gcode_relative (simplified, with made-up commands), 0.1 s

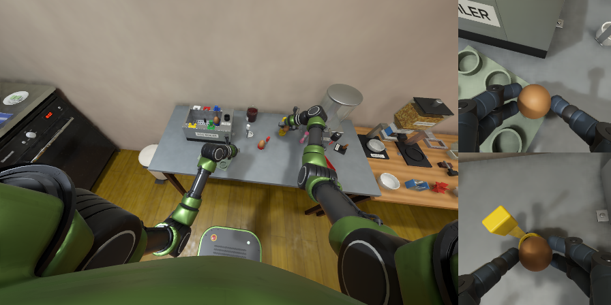R 783 -270 81, 44 0 -90, 0 -100 0, 30, tips 0 -24 145, 12 22 146, -12 24 147. L 568 71 75, 55 10 -83, 17 -99 0, 31, tips 0 25 145, 12 -22 146, -12 -24 147. Base. Camera 103 8 808, 52 7 -85, 12 -99 0

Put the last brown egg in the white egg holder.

T1 G91 G1 X1.0 Y0.9 Z-7.7 A0.0 B0.0 C0.0 S15.3
T2 G91 G1 X14.6 Y-8.1 Z16.1 A0.0 B0.0 C-2.1 S15.9
T2 M100 (thumb) 0.0 -1.1 -0.2
T2 M100 (middle) 0.0 1.1 -0.1
